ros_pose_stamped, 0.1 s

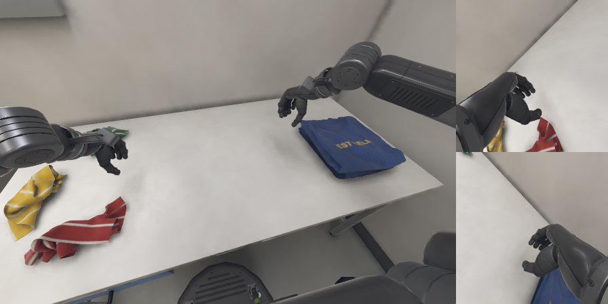R 491 -308 1037, 0 0 -100, 97 26 0, 40, tips 15 19 124, 21 74 125, 4 74 126, -12 75 122, -27 76 109. L 439 220 996, 0 0 -100, -100 9 0, 40, tips 15 -19 124, 21 -74 125, 4 -74 125, -13 -75 121, -27 -77 109. Base. Head -12 45. Camera 97 -16 1364, 65 -15 -74, -21 -98 1
right_pose: {position: {x: 0.4909, y: -0.3075, z: 1.0370}, orientation: {x: 0.609, y: 0.793, z: 0.000, w: 0.002}}
right_gripper: {position: 0.0396}
right_thumb: {thumb_x: 0.0151, thumb_y: 0.0194, thumb_z: 0.1244}
right_index: {index_x: 0.0209, index_y: 0.0740, index_z: 0.1253}
right_middle: {middle_x: 0.0042, middle_y: 0.0740, middle_z: 0.1255}
right_ring: {ring_x: -0.0124, ring_y: 0.0748, ring_z: 0.1216}
right_little: {little_x: -0.0272, little_y: 0.0763, little_z: 0.1090}
left_pose: {position: {x: 0.4389, y: 0.2201, z: 0.9960}, orientation: {x: 0.676, y: -0.737, z: 0.001, w: 0.002}}
left_gripper: {position: 0.0397}
left_thumb: {thumb_x: 0.0151, thumb_y: -0.0194, thumb_z: 0.1244}
left_index: {index_x: 0.0207, index_y: -0.0743, index_z: 0.1250}
left_middle: {middle_x: 0.0041, middle_y: -0.0740, middle_z: 0.1251}
left_ring: {ring_x: -0.0125, ring_y: -0.0749, ring_z: 0.1213}
left_little: {little_x: -0.0275, little_y: -0.0768, little_z: 0.1093}
base: {forward: 0.0000, left: 0.0000, turn_left: 0.000}
head: {pan: -0.208, tilt: 0.785}

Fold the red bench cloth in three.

right_pose: {position: {x: 0.4913, y: -0.3073, z: 1.0370}, orientation: {x: 0.609, y: 0.793, z: 0.000, w: 0.002}}
right_thumb: {thumb_x: 0.0150, thumb_y: 0.0189, thumb_z: 0.1241}
right_index: {index_x: 0.0209, index_y: 0.0746, index_z: 0.1251}
right_middle: {middle_x: 0.0043, middle_y: 0.0742, middle_z: 0.1247}
right_ring: {ring_x: -0.0122, ring_y: 0.0751, ring_z: 0.1215}
right_little: {little_x: -0.0276, little_y: 0.0756, little_z: 0.1096}
left_pose: {position: {x: 0.4392, y: 0.2204, z: 0.9958}, orientation: {x: 0.676, y: -0.737, z: 0.000, w: 0.002}}
left_gripper: {position: 0.0396}
left_thumb: {thumb_x: 0.0148, thumb_y: -0.0189, thumb_z: 0.1245}
left_index: {index_x: 0.0206, index_y: -0.0742, index_z: 0.1250}
left_middle: {middle_x: 0.0039, middle_y: -0.0746, middle_z: 0.1252}
left_ring: {ring_x: -0.0125, ring_y: -0.0750, ring_z: 0.1213}
left_little: {little_x: -0.0275, little_y: -0.0762, little_z: 0.1095}
base: {forward: -0.0068, left: 0.0550, turn_left: 0.015}
